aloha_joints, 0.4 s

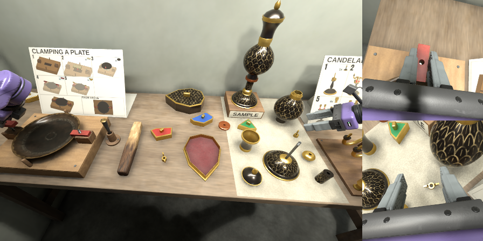R joints 98 75 79 68 111 84 -97, 582 -465 104, 38 59 -71, 84 -54 0, 60. L joints 135 72 40 84 24 109 62, 501 656 137, 2 70 -71, 100 -2 0, 22. Torso joints 634. Base. Head 3 46. Camera 131 4 551, 70 3 -72, 5 -100 0
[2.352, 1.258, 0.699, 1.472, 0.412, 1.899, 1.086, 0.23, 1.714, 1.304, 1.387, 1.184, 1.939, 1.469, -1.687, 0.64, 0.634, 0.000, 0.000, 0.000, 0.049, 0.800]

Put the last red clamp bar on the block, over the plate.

[2.353, 1.257, 0.699, 1.472, 0.412, 1.899, 1.086, 0.00, 1.642, 1.253, 1.384, 1.068, 1.985, 1.495, -1.819, 0.64, 0.634, 0.000, 0.000, 0.000, 0.050, 0.800]
